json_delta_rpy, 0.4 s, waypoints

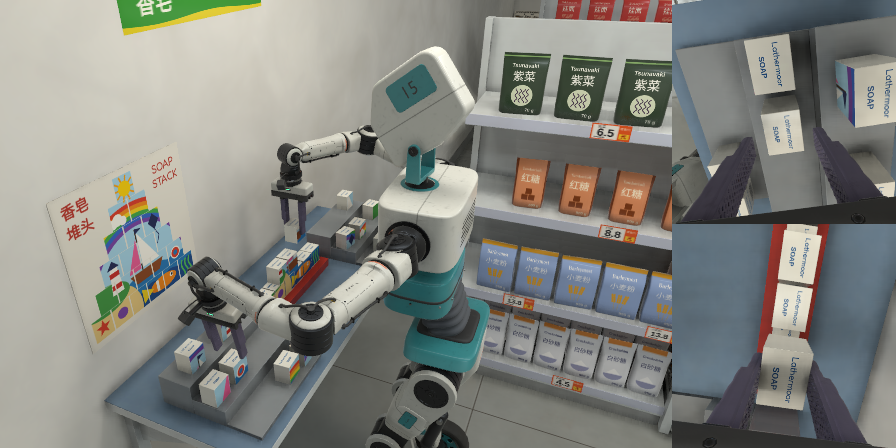R 502 -75 213, 0 0 -100, 100 -1 0, 46. L 422 437 145, -1 -17 -98, 100 -1 0, 66. Base. Camera -263 1269 1059, 37 -80 -48, -91 -41 -2

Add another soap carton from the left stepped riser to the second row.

{"right": {"position": {"x": -0.3, "y": 0.0, "z": -74.4}, "rotation": {"roll": 0.0, "pitch": -0.1, "yaw": -0.5}, "grip": 0.31}, "left": {"position": {"x": -0.8, "y": -2.4, "z": -49.5}}}
